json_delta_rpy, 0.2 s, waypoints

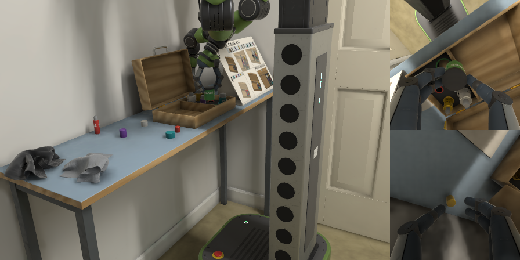R 521 -260 60, 0 23 -97, -56 81 19, 35, tips 0 -27 145, 12 26 146, -12 26 147. L 283 -51 113, 0 1 -100, 61 79 1, 36, tips 0 27 145, 12 -26 146, -12 -26 147. Base. Camera -478 1200 443, 53 -78 -33, -84 -54 -4

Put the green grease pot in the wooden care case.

{"right": {"position": {"x": 4.2, "y": 0.5, "z": -1.8}, "rotation": {"roll": 0.8, "pitch": -0.2, "yaw": 0.1}, "grip": 0.27, "thumb": {"thumb_x": 0.0, "thumb_y": 0.5, "thumb_z": -0.1}, "index": {"index_x": 0.0, "index_y": -0.3, "index_z": 0.0}, "middle": {"middle_x": 0.0, "middle_y": -0.6, "middle_z": -0.1}}, "left": {"position": {"x": -7.6, "y": -28.8, "z": -26.0}, "rotation": {"roll": -0.2, "pitch": 0.2, "yaw": 0.3}, "grip": 0.18, "thumb": {"thumb_x": 0.0, "thumb_y": -11.5, "thumb_z": -2.7}, "index": {"index_x": 0.0, "index_y": 9.6, "index_z": -2.4}, "middle": {"middle_x": 0.0, "middle_y": 10.4, "middle_z": -3.1}}, "base": {"forward": -0.2, "left": -0.3, "turn_left": 0.0}}
